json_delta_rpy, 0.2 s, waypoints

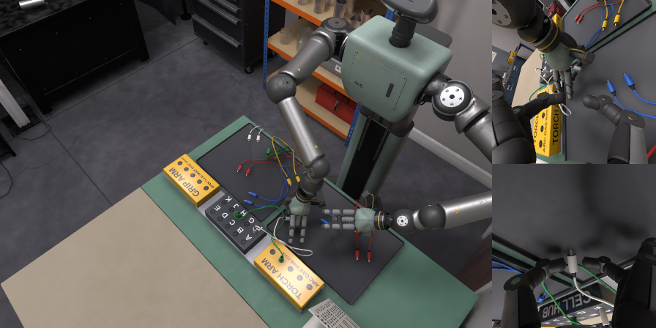R 561 42 14, 26 -9 -96, 58 81 7, 22, tips 0 -21 129, 23 101 131, 0 19 131, -23 102 129. L 495 177 124, 38 -79 -49, -69 11 -71, 23, tips 0 21 129, 23 -102 129, 0 -20 131, -23 -102 129. Base. Camera 1116 421 1271, -39 -44 -81, -73 68 -1

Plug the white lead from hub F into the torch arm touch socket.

{"right": {"position": {"x": -0.5, "y": 0.3, "z": -10.5}, "rotation": {"roll": 0.4, "pitch": -0.2, "yaw": 0.3}, "grip": 0.17, "thumb": {"thumb_x": 0.0, "thumb_y": 0.2, "thumb_z": 0.0}, "index": {"index_x": 0.0, "index_y": 2.3, "index_z": -2.3}, "middle": {"middle_x": 0.0, "middle_y": -0.2, "middle_z": 0.0}, "ring": {"ring_x": 0.0, "ring_y": 0.0, "ring_z": 0.2}}, "left": {"position": {"x": -0.4, "y": 0.0, "z": 0.2}, "thumb": {"thumb_x": 0.0, "thumb_y": 0.6, "thumb_z": 0.3}, "index": {"index_x": 0.0, "index_y": 0.5, "index_z": 0.6}, "middle": {"middle_x": 0.0, "middle_y": 0.1, "middle_z": 0.1}, "ring": {"ring_x": 0.0, "ring_y": 0.6, "ring_z": 0.3}}, "base": {"forward": -0.1, "left": 0.1, "turn_left": 0.0}}
